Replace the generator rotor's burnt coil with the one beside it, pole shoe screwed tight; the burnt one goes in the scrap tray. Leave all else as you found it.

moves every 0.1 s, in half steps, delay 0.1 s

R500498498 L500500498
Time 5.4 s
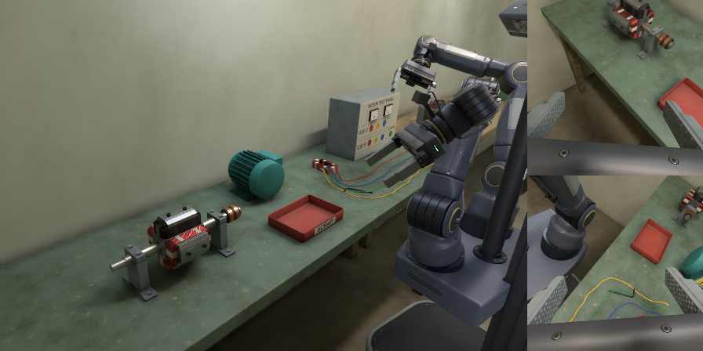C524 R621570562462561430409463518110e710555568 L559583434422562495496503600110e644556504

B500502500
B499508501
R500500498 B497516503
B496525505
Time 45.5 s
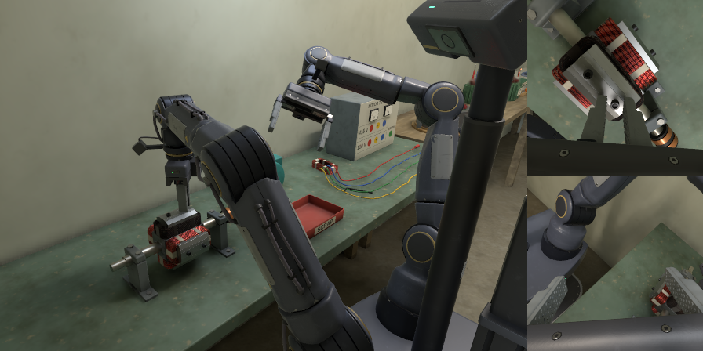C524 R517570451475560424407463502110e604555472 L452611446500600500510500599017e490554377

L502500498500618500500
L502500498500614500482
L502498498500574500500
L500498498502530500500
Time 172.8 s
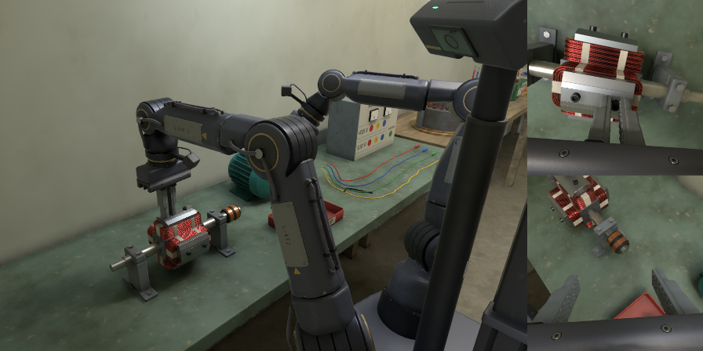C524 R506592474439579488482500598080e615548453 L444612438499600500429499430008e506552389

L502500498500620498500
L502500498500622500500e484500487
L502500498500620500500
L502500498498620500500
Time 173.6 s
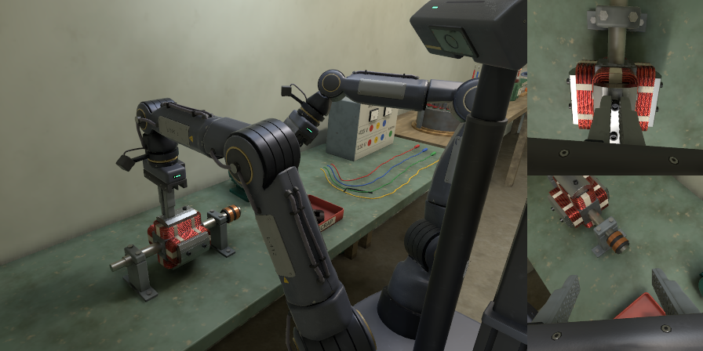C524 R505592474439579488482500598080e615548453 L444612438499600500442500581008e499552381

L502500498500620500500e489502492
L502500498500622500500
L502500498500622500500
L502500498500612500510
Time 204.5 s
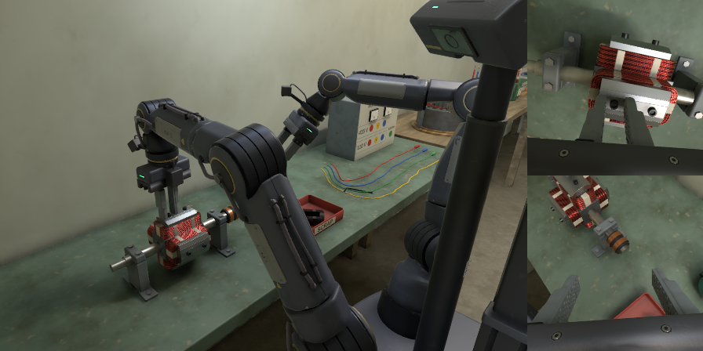C524 R505592474439579488482500598080e615548453 L444612438500600500562500578020e493553377

hold
R514504511496506497470 L502486498
R528512525495510493500 L502472498
R549522547494512487500 L504458501
R562530564495512483500 L508450501500494498500
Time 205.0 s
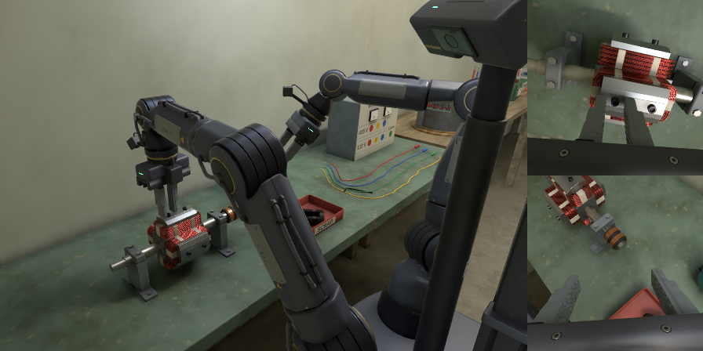C524 R508593476441580489485503599072e616548453 L444610438500600500562500579020e493553377

R572534575495514481500 L521448508505460495500
R578538578496514479500 L536450514510422488500
R578538576496512479500 L550456519514402480500
R578538578498514479500 L561460523513396474500
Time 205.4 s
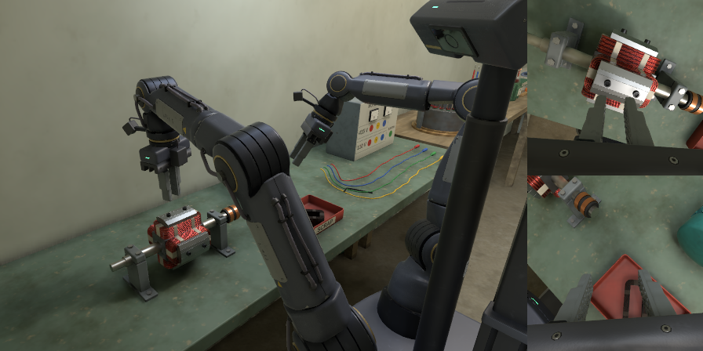C524 R522600491451586491495508600050e617549454 L448600440503600504539495592020e495553377

R576536576498514479500 L567462526510398467500e524488488
R576536576498514479500 L567462526508400463500e525488486
R578538578499514480500 L569460526505398458500
R578536578499514480500 L569460526502400456500
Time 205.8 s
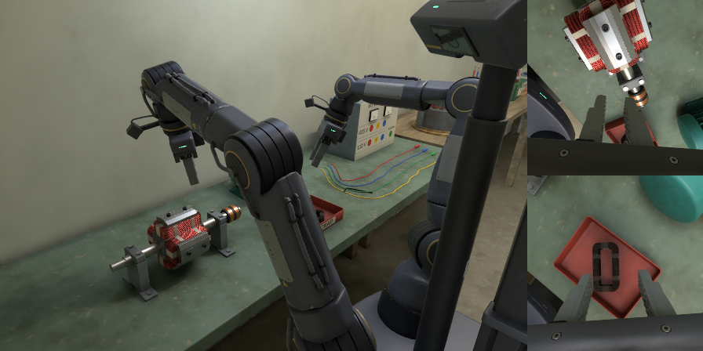C524 R538608508463593493506510599050e613548455 L461592445517597519465487593020e499550374

R578534578499514480500 L567460526496402451500
R576534578501516480500 L565460525495406446500
R576536578501516480500 L567460526492408442500
R578536578501516480500 L567458526488410439500
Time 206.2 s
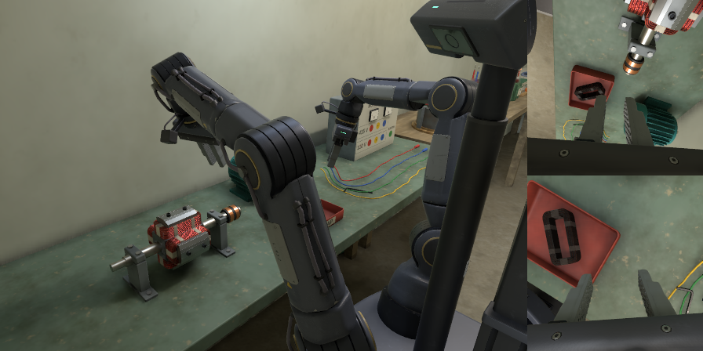C524 R553615524476597495518509598050e606549459 L475584451530589535413510548020e503548369

R576536576501514480500 L561460525482416438500
R576534576503514480500 L557464522479418435500
R574532574503516482500 L546472516472418436500
R568528567503516484500 L531480509469426442500
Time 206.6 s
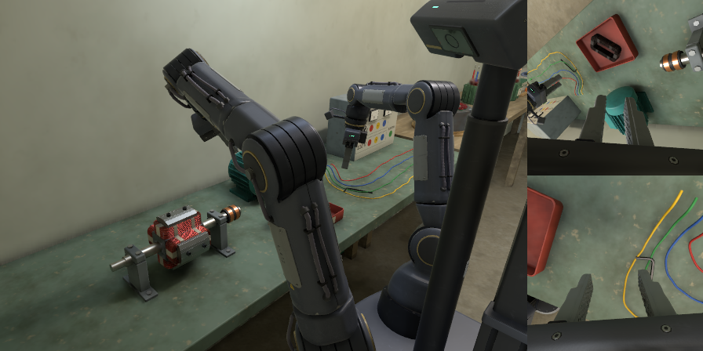C524 R569623541490599498529505595050e596552468 L488575457541578548416552487020e506547365

R554524552502516486500 L516488503478452462500
R535516534504514490500
R518506515
L501500496500500500500
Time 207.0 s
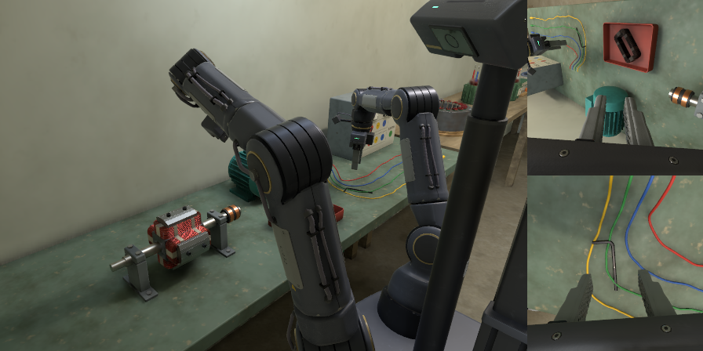C524 R580629552499600500540501592050e591556476 L492573458544573552443568453020e507547363

L500500498
hold
R500498498500502500500
hold
R503504496500500500472
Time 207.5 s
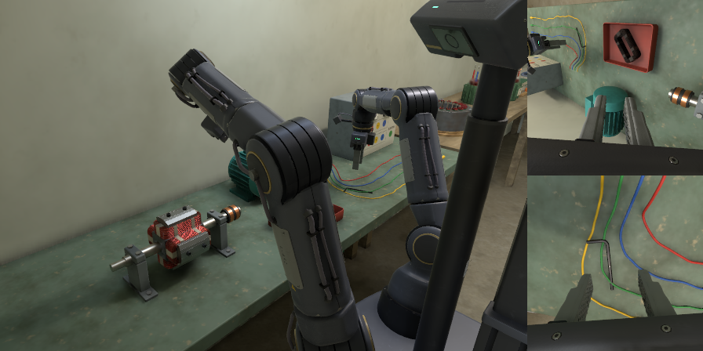C524 R581629553499600500541500591050e591556476 L492573458544573552443568453020e507547363

R508516491
R515532482
R523548475500502498500
R527558474e501498496
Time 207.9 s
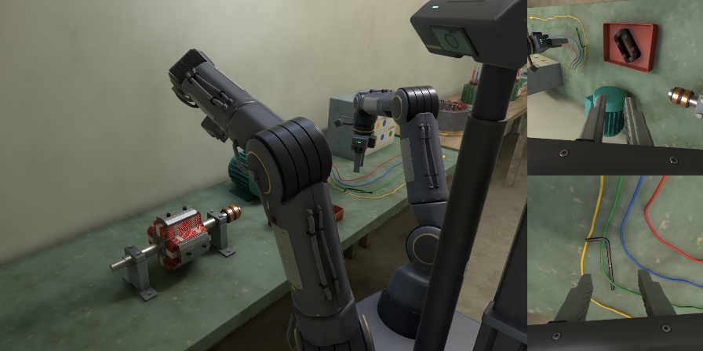C524 R583632552500600500541500591048e591556475 L492573458544573552443568453020e507547363

R524564478
R515558484
R506544491
R503532496
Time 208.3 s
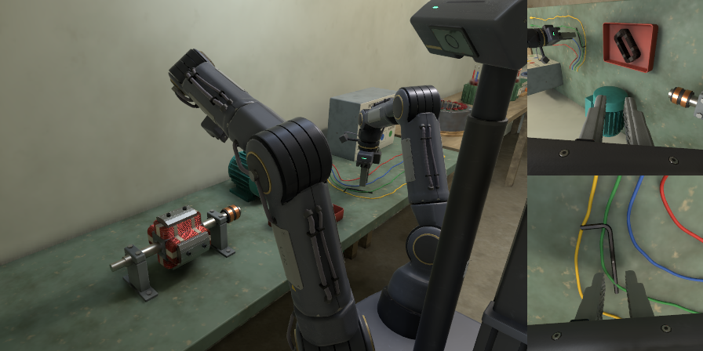C524 R587645547500600500542500591022e592556475 L492573458544573552443568453020e507547363

R502524498
R500516498
hold
hold
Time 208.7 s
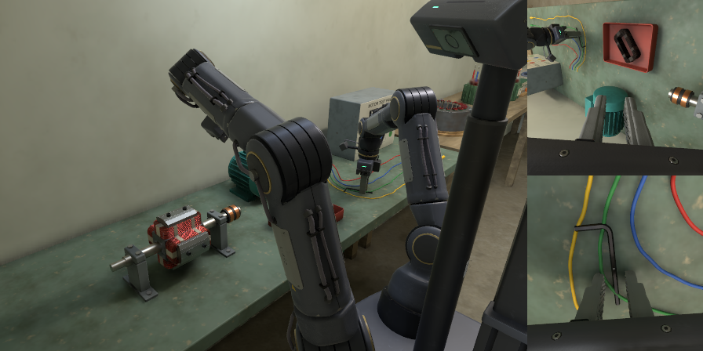C524 R587651547500600500542500591022e591557477 L492573458544573552443568453020e507547363

R500500498500500500478
hold
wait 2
R500500500500500500500
hold
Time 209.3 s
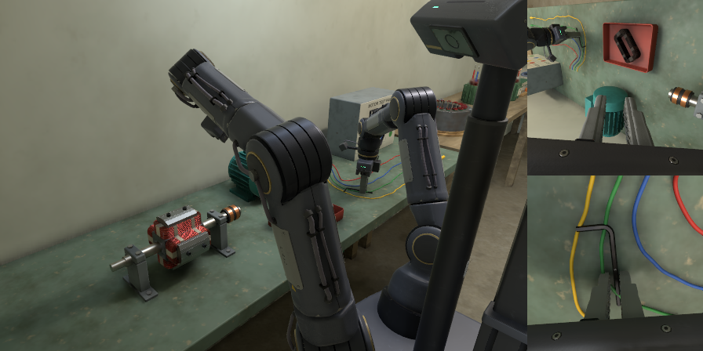C524 R587651547500600500542500591005e590557477 L491573458544573552443568453020e507547363

hold
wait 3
R502482498
R500462498
R493438493
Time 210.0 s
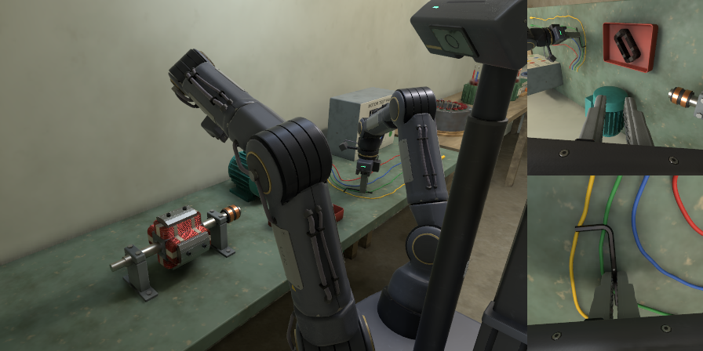C524 R587650547500600500542500591004e591557477 L491573459544573552443568453020e507547363

R481424482500498502500
R459424465495486507500
R442432447489474514500
R428444435486466520500
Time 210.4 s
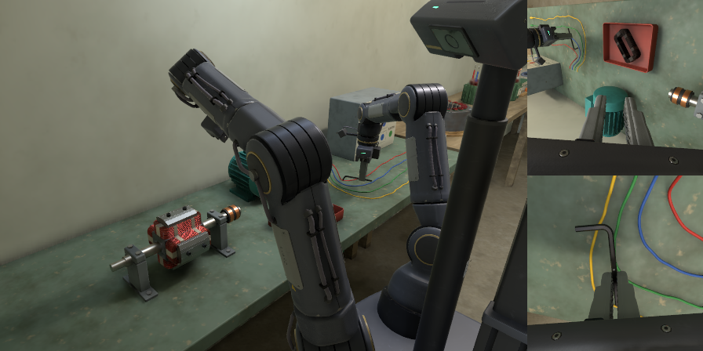C524 R583636544498600499539502592004e594553470 L492573458544573552443568453020e507547363

R421452429488466520500
R419458429488466520500
R415456426490466523500
R417456427492466523500
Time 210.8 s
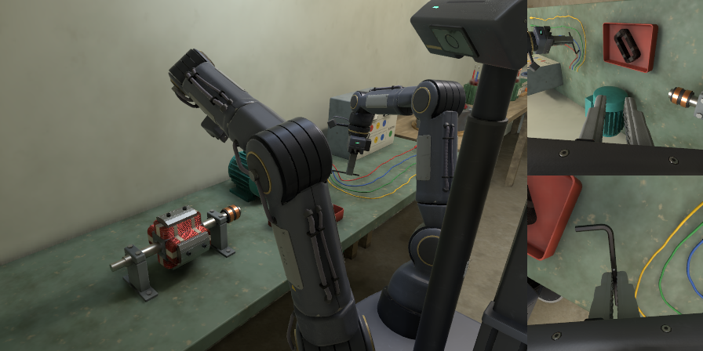C524 R567626530486598488514514598004e600550464 L492573458544573552443568453020e507547363

R418456425492466525500
R419456427494468525500
R419456429496468526500
R417456427496468526500
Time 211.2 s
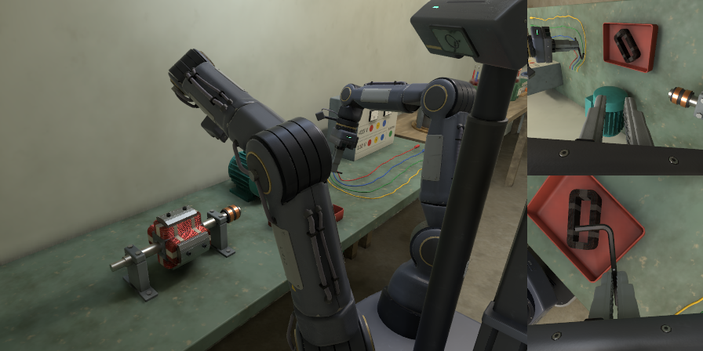C524 R550617515474594478488519597004e604549461 L491573458544573552443568453020e507547363

R417456427495468528500
R417454427497470528500
R419454429499470528500
R421456429501472531500
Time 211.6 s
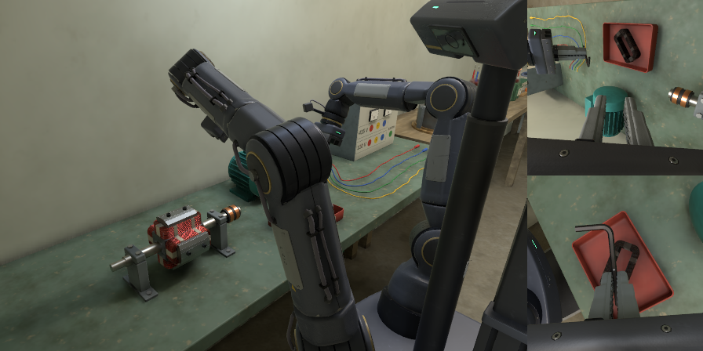C524 R533608500463587469462517591004e605549459 L491573458544573552443568453020e507547363

R419454429501472531500
R419454429501472531500
R419454429503472531500
R423456432504474533500
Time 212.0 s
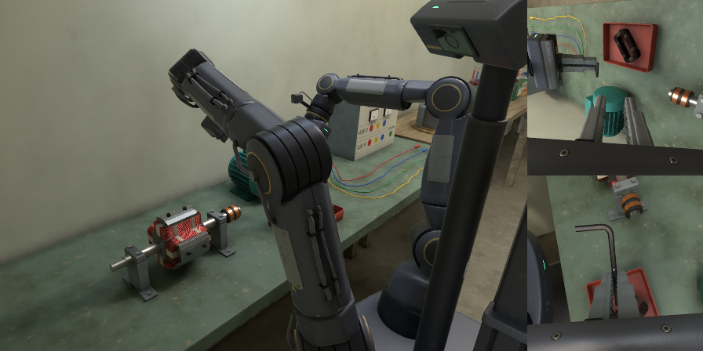C524 R516599486453579460442506581004e604548458 L491573458544573552443568453020e507547363

R431460439505478531500
R449470455501486520500
R467478468498494512500
R484488485
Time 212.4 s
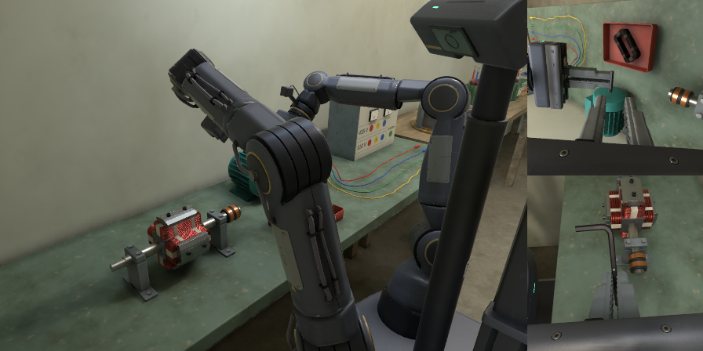C524 R502591473445569454430492571004e601548458 L491573458544573552443568453020e507547363

R497494493
hold
hold
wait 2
R502500500
